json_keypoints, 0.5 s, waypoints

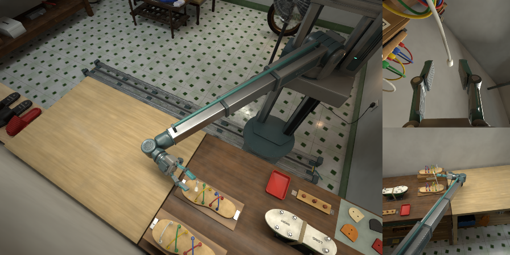R 920 -210 184, 17 98 9, -77 8 64, 42. Base. Camera 1109 -62 947, -45 -31 -84, -55 84 -1
{"arm": {"points": [899.5, -327.7, 172.8, 943.9, -212.3, 164.0, 896.5, -207.7, 203.4]}, "base": [0.0, 0.0, 0.000]}

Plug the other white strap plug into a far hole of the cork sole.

{"arm": {"points": [899.6, -304.3, 180.5, 937.7, -188.1, 180.6, 899.2, -185.3, 208.9]}, "base": [0.2, -0.3, 0.001]}
